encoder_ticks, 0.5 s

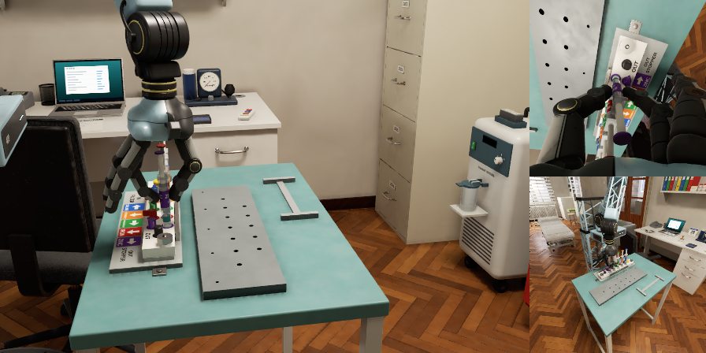R joints -2 29 -44 127 31 37 111, 464 -287 107, -4 0 -100, -99 -10 4, 15, tips 0 -21 176, 30 97 176, 0 17 178, -30 95 176. Torso joints 524. Camera 395 -1228 466, 25 91 -34, 96 -27 -1
2020,2382,1551,3490,2404,2470,3306,15,0,-21,176,30,97,176,0,17,178,-30,95,176,524

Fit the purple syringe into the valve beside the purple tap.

2020,2382,1550,3490,2404,2470,3306,32,0,-29,176,30,122,160,0,26,178,-30,120,160,524
